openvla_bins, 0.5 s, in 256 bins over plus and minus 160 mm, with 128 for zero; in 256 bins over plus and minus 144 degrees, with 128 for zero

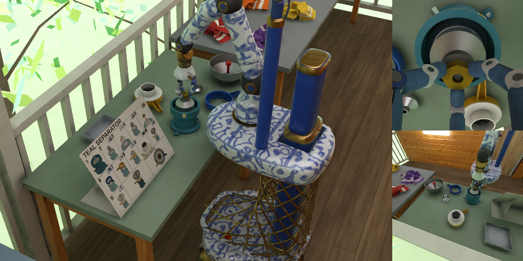R -50 -166 2272, -1 77 64, -100 -5 5, 28, tips 0 -22 145, 19 11 145, -19 11 146. Base. Camera 2242, 1 -77 -64

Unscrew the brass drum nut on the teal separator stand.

128 128 128 128 87 94 23 128 128 128 128 128 128 128 128 128 128 128 128
